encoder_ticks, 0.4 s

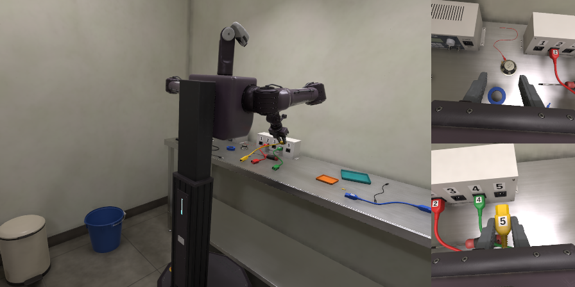R joints 98 15 -110 92 -62 -33 -16, 602 -18 132, 65 -1 -76, 1 -100 1, 25. L joints 110 81 -110 121 -56 -22 -56, 537 331 206, 65 0 -76, 0 -100 0, 52. Torso joints 773. Base. Camera -788 -807 506, 68 68 -26, 72 -70 6
3159,2220,791,3100,1347,1674,1866,25,3300,2974,796,3429,1416,1793,1406,52,773,0,0,2048

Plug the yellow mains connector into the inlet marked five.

3093,2176,730,2974,1477,1681,1774,0,3298,2974,794,3429,1420,1791,1404,52,774,0,0,2048
